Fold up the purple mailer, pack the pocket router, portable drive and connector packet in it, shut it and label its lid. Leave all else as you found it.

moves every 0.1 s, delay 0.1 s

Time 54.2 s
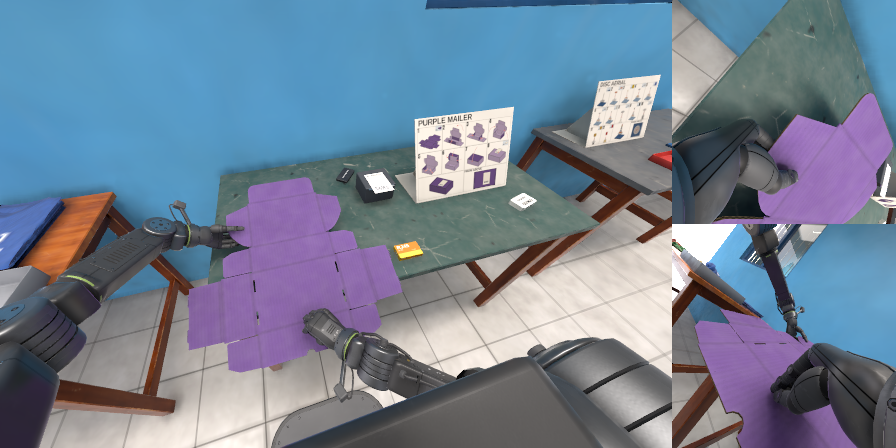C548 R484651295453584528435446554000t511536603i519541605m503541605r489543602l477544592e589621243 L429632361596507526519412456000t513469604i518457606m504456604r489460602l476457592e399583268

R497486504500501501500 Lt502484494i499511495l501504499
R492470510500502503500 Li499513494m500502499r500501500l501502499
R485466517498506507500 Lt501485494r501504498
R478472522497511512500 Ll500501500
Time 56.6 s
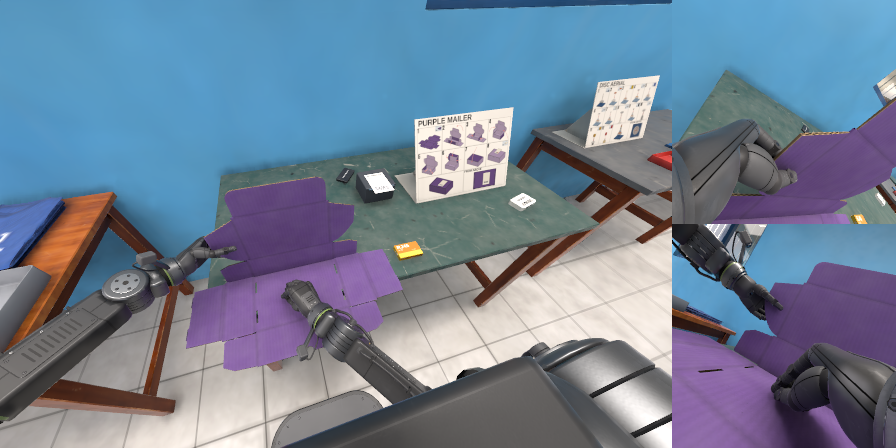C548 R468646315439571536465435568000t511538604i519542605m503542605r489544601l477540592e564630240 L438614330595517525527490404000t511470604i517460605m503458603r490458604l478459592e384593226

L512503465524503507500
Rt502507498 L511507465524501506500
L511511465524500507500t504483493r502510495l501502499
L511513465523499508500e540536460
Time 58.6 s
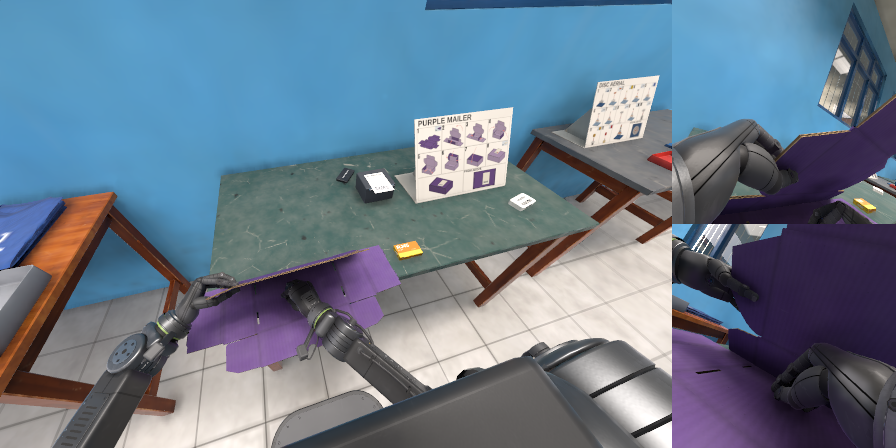C548 R468646315439571536465435568000t511538604i519542606m503542605r489544601l477540592e564630240 L443618312593519532524538410000t513471605i517460605m503458603r491459603l477460592e403613204

L492485536473501489500r500507495
L493488536473500490500r498505496l501500500e456456542
L493491536473499491500
L491493536473498492500t503485494i499505498r500504497l501501500
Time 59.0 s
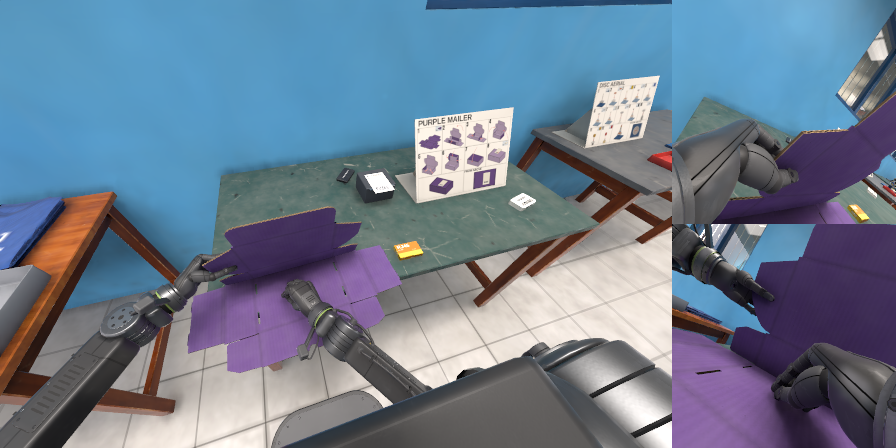C548 R468646315440571536465435568000t511538604i519542606m503543605r489544601l477540592e564630240 L440614323595517526524509403000t513470605i517459605m503458603r490459602l477459592e389601217

L491496536473497493500t501494498i500502499m500501500r501502499l499500500
L490500536473496493500t501501500i501500500m500500499r501501500
L490503536474495493500t501502500i500499500m500499500r501500500l500499499
L488504536474495493500t501502500i500498500m500498500r501499500
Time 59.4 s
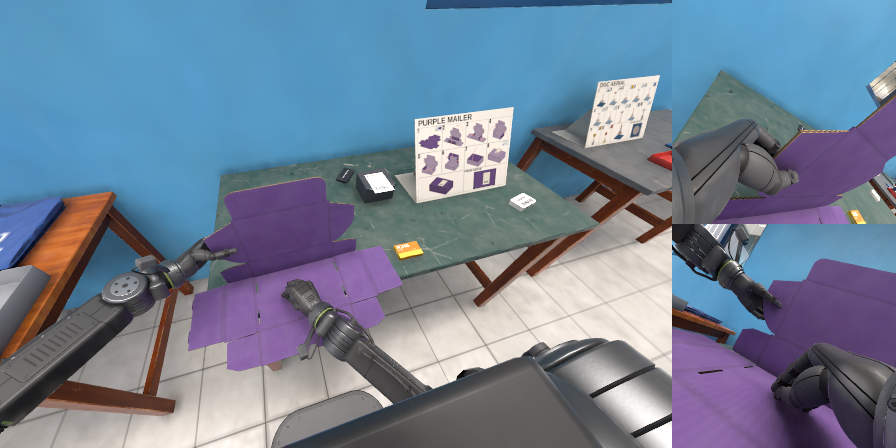C548 R468646315439571536465435568000t511539604i519542606m503543606r489544602l477540592e564630240 L437614335596515523526475407002t513473605i518459605m503458603r491458602l476459591e383589231

R503498501499497497500 L477506530476496494500t500501500i500497500m500497501r501497500l499497500
R507489504498494493500 L463506521480497496500t500503500i500494500m500495501r500496500l500495500e497479522
R512486508497490488500 L460505510488501502500t500508500i500487501m500488502r500488500l500484500
R517486510496487484500t502504499i499497499m501498499l500504500 L468501503498506507500t500509500i500485501m500487502r499486500l501485501
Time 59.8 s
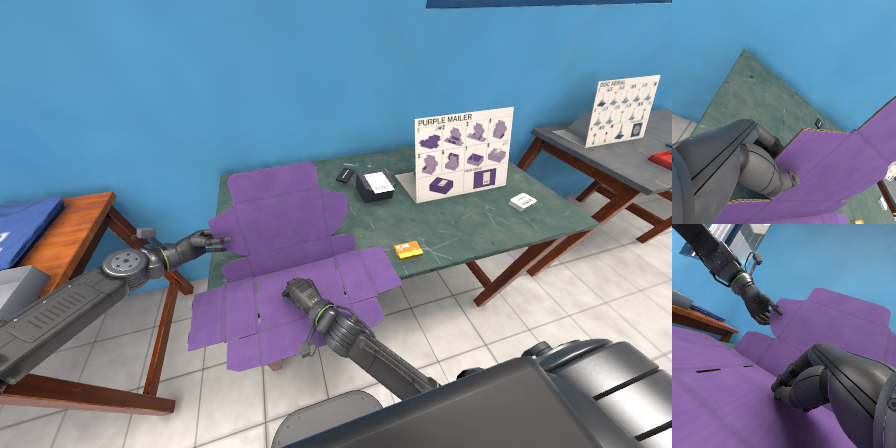C548 R470644316442575532458439567000t511538604i519542606m503542606r489545602l477540592e570629248 L428616341596515522527457414011t513476605i518453605m503452604r491453602l476453591e382583239

R520491511496485481500i499496499 L477498499505510512500t500506499i500487500m500488501r499489500l500488501
R521494512495484480500 L483497498509513513500t500502500i500493500r499492500l500492500
R521495513495484479500t501503499i499496499 L484496498510514514500l500496500
R521495513495484479500t501503499m500499499r500501500 L485496498510514514500
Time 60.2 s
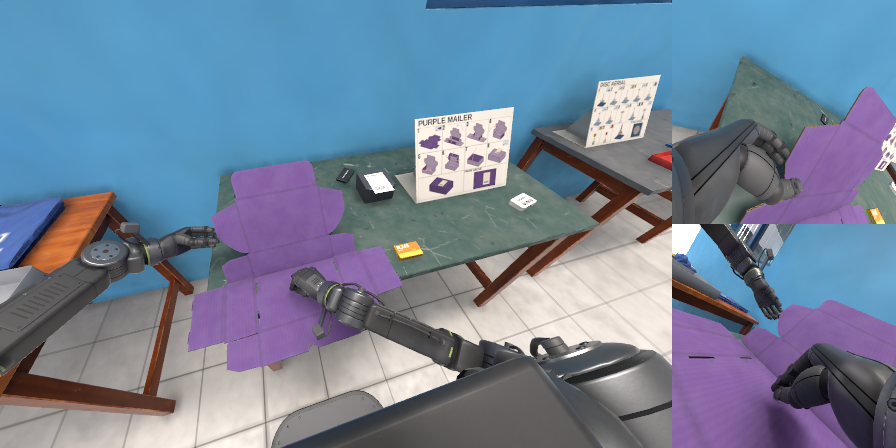C548 R476642319455587520436453561000t511537604i518542606m504542606r489545602l477544592e581621272 L421616341596527511521466408029t513482605i518441605m503441605r490441602l476439592e382583241

R522495513495484479500t501501499i499498499 L484496498510514514500
R522495513495484479500 L485496497510514514500
R521495513495484480500t501503499 L485496497510514514500
R520495513495484480500t501505499i500497499m500498499 L486496497510514514500
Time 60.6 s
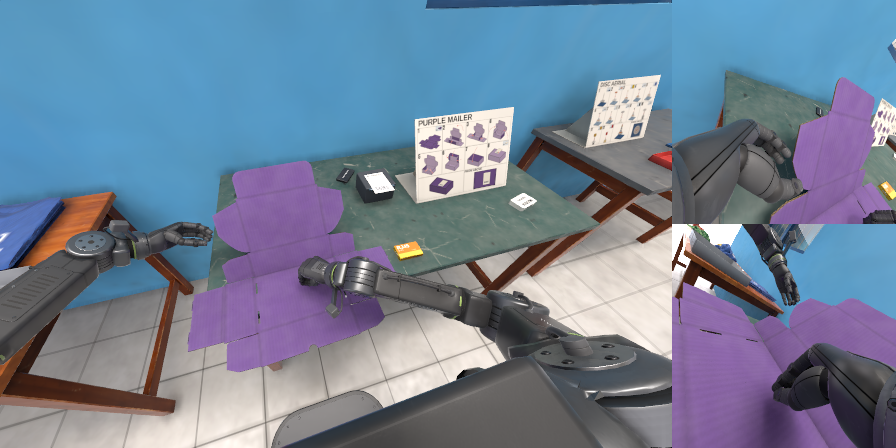C548 R483641323473596509418472550000t511537604i518543606m503542605r489545602l477544592e587608289 L416616340591541501510479403029t513481605i518440605m503440605r490440602l476438592e383582243

R520494512495484480500 L489497498507511511500
R519494512495485480500t501504499
R515495509497488485500t501502499i500497499r500501500
R509497505498492491500 L500499499501501501500
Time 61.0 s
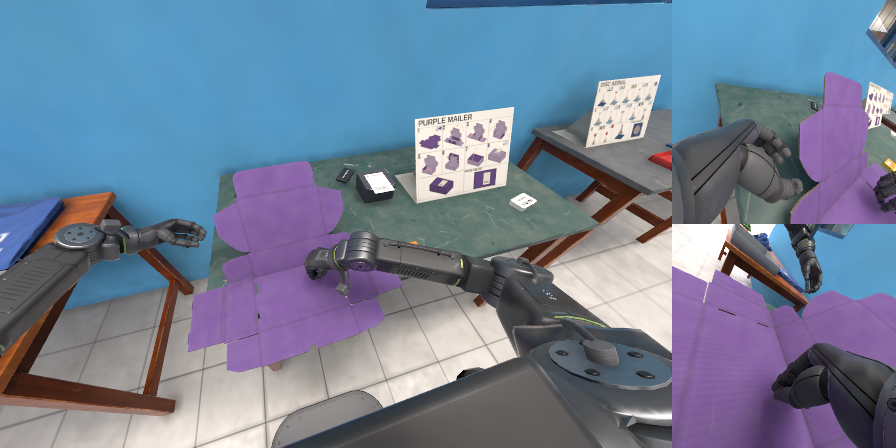C548 R489640327493600502407493536000t511538604i518543606m503542605r489546602l477544592e587598299 L413616339587549495502486401029t513481605i518440605m503440605r490440602l476438592e383581245

hold
Rt501503499
hold
hold
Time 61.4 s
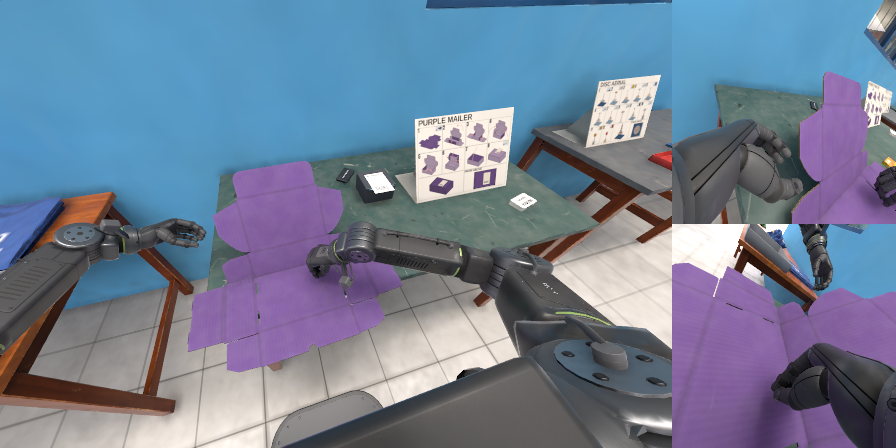C548 R490640327497600501406496533000t512537604i519543606m503542605r489546602l477544592e586597301 L412616339587550495502486401029t513481605i518440605m503440605r490440602l476438592e383581245

hold
hold
R501500500
R502500500
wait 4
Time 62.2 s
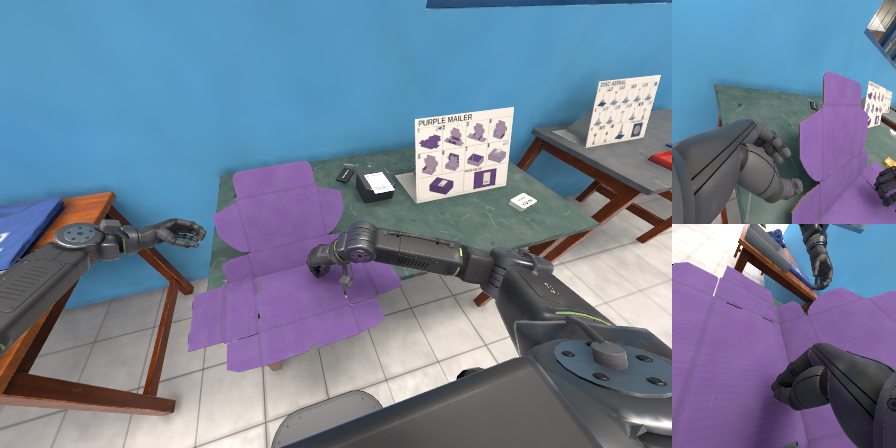C548 R490640328497600501406496533000t512537604i519543606m503542605r489546602l477544592e586597301 L412616339587550495502486401029t513481605i518440605m503440605r490440602l476438592e383581245

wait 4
B497499501
B487496503
B474492506
B467490508
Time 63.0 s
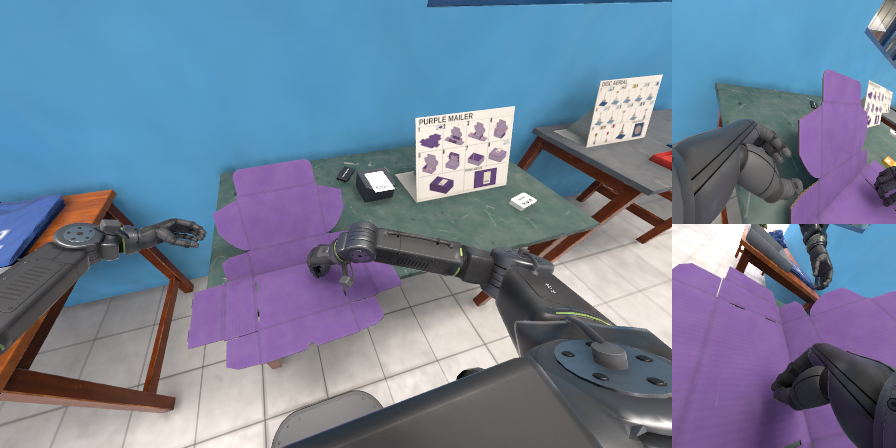C548 R491640326497600500406497533000t512537604i519543606m503542605r489546602l477544592e588596299 L413616338587549495502486401029t513481605i518440605m503440605r490440602l476438592e384581242

B472492507
B486496504
Rt500502498i500498499
hold
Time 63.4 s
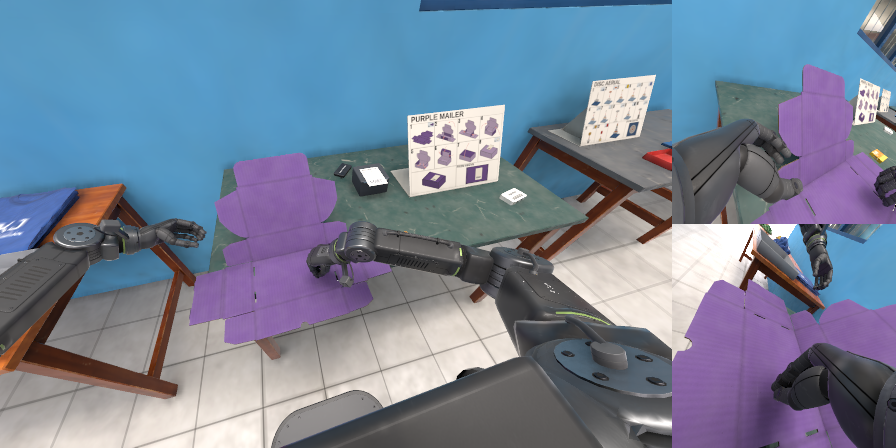C548 R490640329496600501406496533000t512537604i519543606m503542605r489546602l477544592e585597303 L412615340587550495502487401029t513481605i518440605m503440605r490440602l477438592e382582247

hold
hold
hold
hold
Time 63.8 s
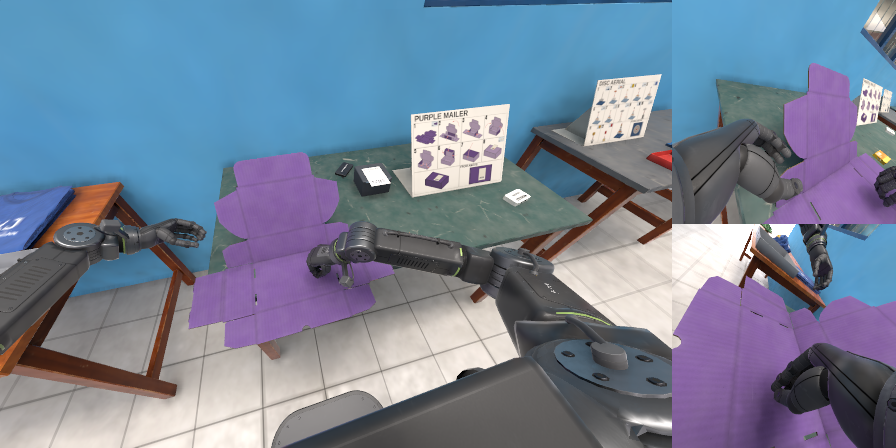C548 R490640328496600501406496533000t511537603i519543605m503542605r489546602l477544592e586597301 L412615339587550495502486401029t513481605i518440605m503440605r490440602l477438592e383581245

hold
hold
Rt500503500
hold
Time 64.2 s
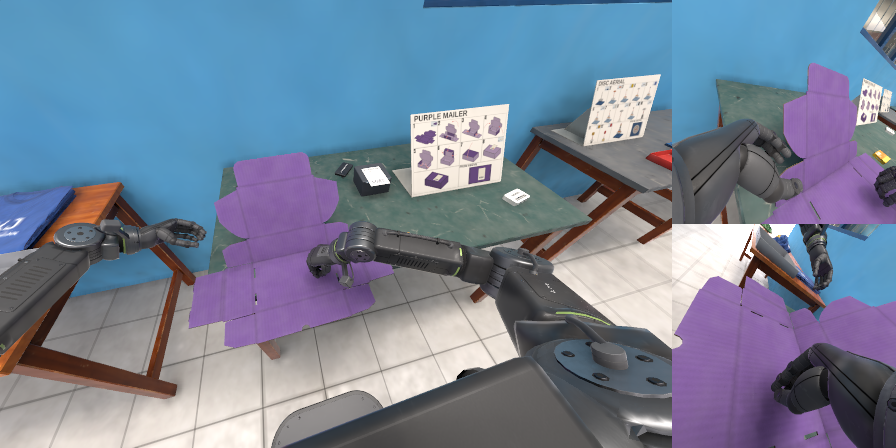C548 R490640327497600501406496533000t511537603i519543605m503542605r489546602l477544592e586597301 L412616339587549495502486401029t513481605i518440605m503440605r490440602l477438592e383581245

hold
hold
hold
R486501510499496495500 L498506505504505505500t500493500i500505500m500504500r499505500l500505500
R473503520497493490500 L496514511508509509500
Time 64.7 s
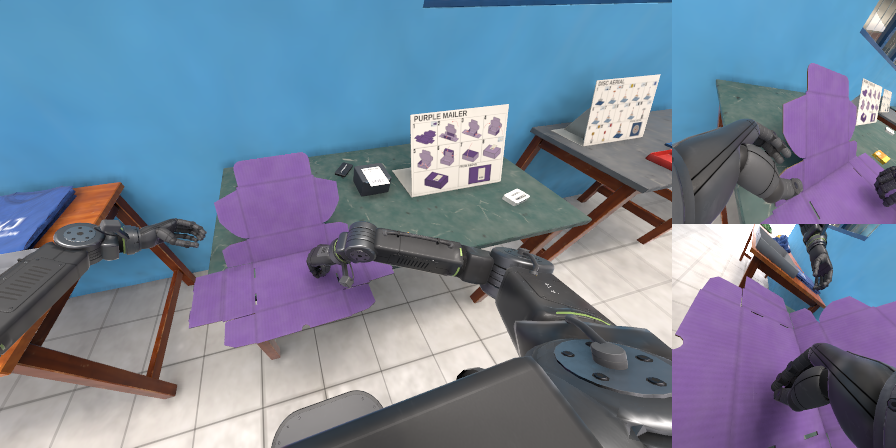C548 R490640328498600501405497533000t511537604i519543605m503542605r489546602l477544592e585597302 L412616340586550495501487401027t513481605i518441605m503441605r490441602l476439592e383581246

R467510524497491488500 L496520515510513513500t500493500i500506500m500504501l500505500
R470516520497493490500i499497500 L497524516511515514500t500494500i500506500m500504501r500505500l500506500
R481520512499495494500 L500523515512516515500t500495500i500506500m500505500r500505500l500506500
R491520505 L502522514512516515500t500495500i500506500m500506500r500505500l500506500
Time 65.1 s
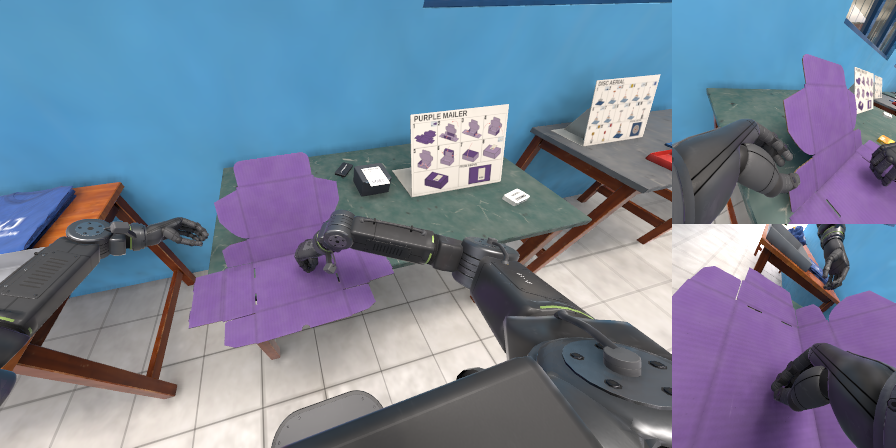C548 R481645335509600497403510524000t511537604i519543606m503542605r489546602l477544592e571597308 L411624344577563488487498401012t513472605i518449606m503446606r489447602l476447592e390584255

R498514501 L504522513513516516500t500495500i500506500m500506500r500505500l500506500
L506523513512516516500t500495500i500506500m500506500r500505500l500506500
R502508500500500499500 L507524512512516516500t500494500i500506500m500506500r500505500l500506500
Rt501504498 L509524511511517515500m500506499r500505500
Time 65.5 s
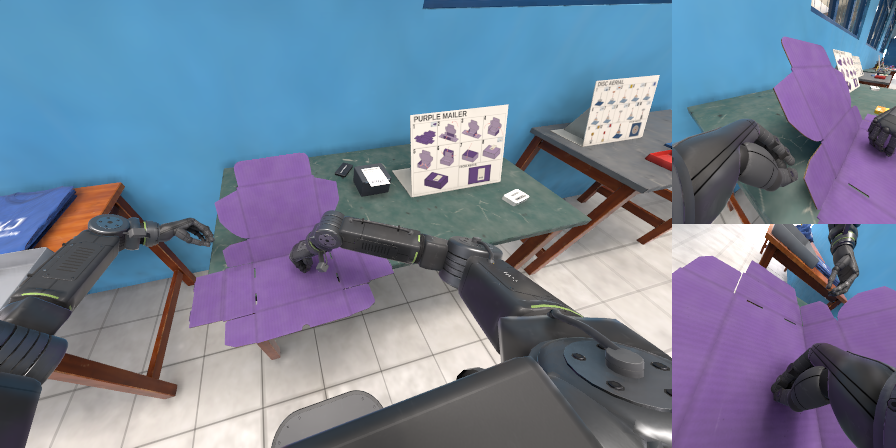C548 R479647336509600498403510523000t511536604i518540605m503541605r489546602l477544592e568598309 L411632349563577486469508405000t513467605i518455606m503454606r489453602l476454592e398585266

Rt501504498i500501500 L511523508511517515500t500495498i500504499m500502499r500505500
Rt502510496i500498499m500498499 L512522507511517515500t501490496i499507497m500503498
Rt503517493i499494497m500497498r500499500 L514521505512517515500t501486495i499509497m500503499
Rt503518492i499493497m500496498 L516520506512517514500t501491498i499506498m500502500
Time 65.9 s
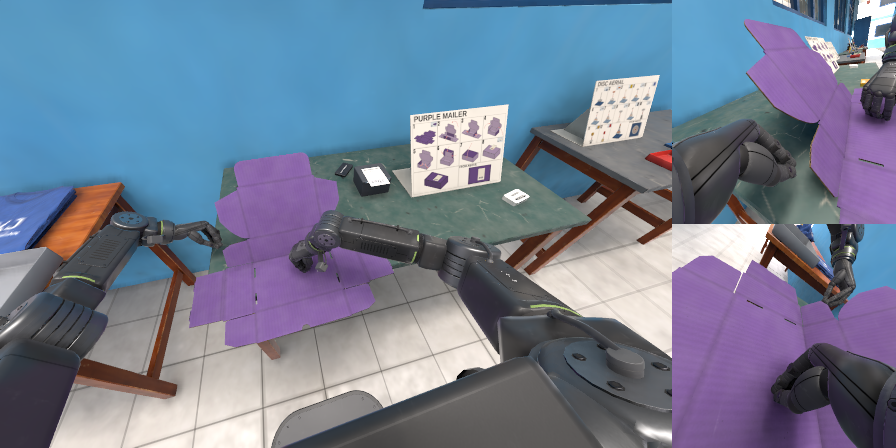C548 R479647336510599498403510523000t511536603i518540604m503541604r489546602l477544592e568598309 L413639351549586485452512413000t512464604i518457606m503457604r489458602l477456592e405585273

Rt503517493 L520517506510516513500t501496499i500504499m500501500
Rr501499500 L523512504509514511500t501498499i500504499
L520503491511511506500t501498499i500502499m500501500
Rt504515494 L514493476513509501500e460514455
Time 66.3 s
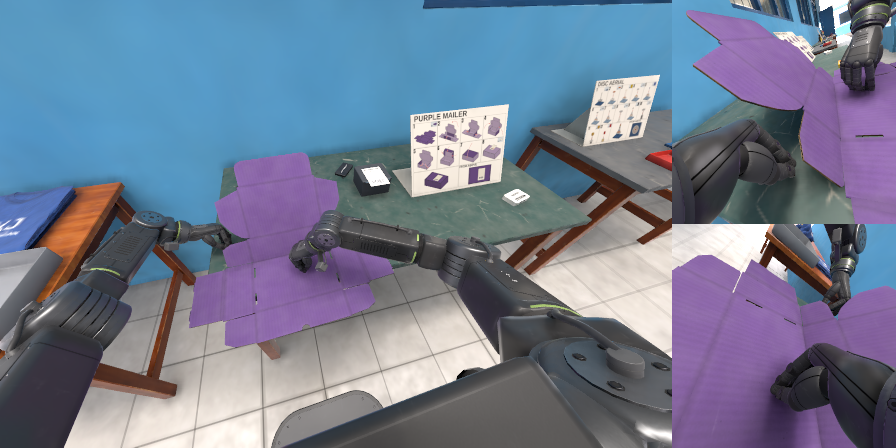C548 R479647336510600498403510523000t511540603i519539604m502541604r490545602l477544592e568598309 L420644353533594490435515426000t512464605i518457606m503458605r489458602l477456592e407586274

Rt503512495i498495498m501497499r500499500 L508485463516508496500t501496499i500502499e452513442
Rt501503499i499500500m501500500r499500500 L506480457519508493500
Rt501500500i499501501m501500501 L513479456519508493500t501496499
Rm500500501 L524480457518506494500
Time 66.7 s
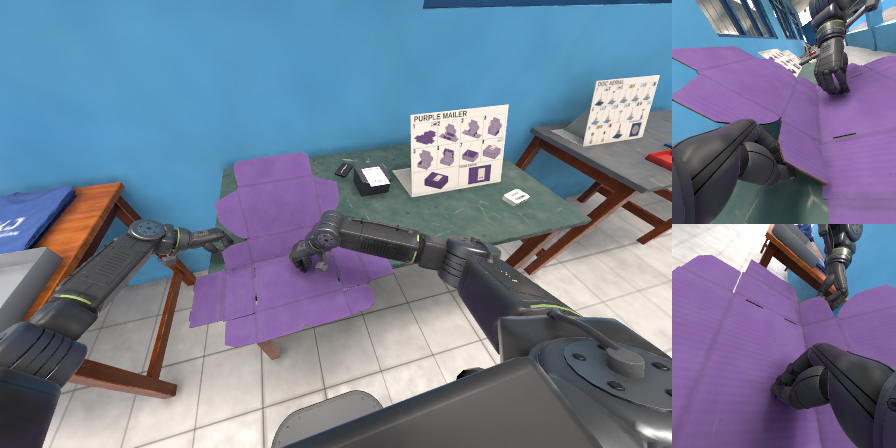C548 R479647336510599498403510523000t511538604i518539605m503541605r489545602l477544592e568598309 L422640342537593505430531436000t512465605i518458605m503458605r489458602l477456592e393591255

Rt501502499i500501501 L537485464515502497500t500497499
Rt501504498i500501500 L547491473512497499500i500499500
Rt502508497i500499499m500499500 L548497484510491501500e490501475
Rt503518492i499493497m501497498r501498500 L543501493508485502500i500499500
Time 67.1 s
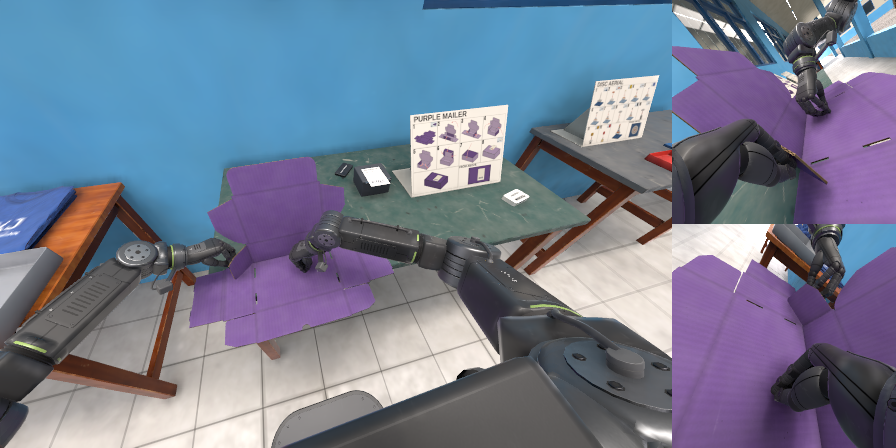C548 R479647336510599498403510523000t510537604i518539604m503541604r489545602l477544592e568598309 L433636333538591518430541441000t511466605i518459605m503458605r489458602l477456592e387592242

L537504500508481502500
Rt504517493i498493497m501496498 L532504504509479501500
Rt503509497i498496498m500497499 L529503506508480499500
L527501507507482498500
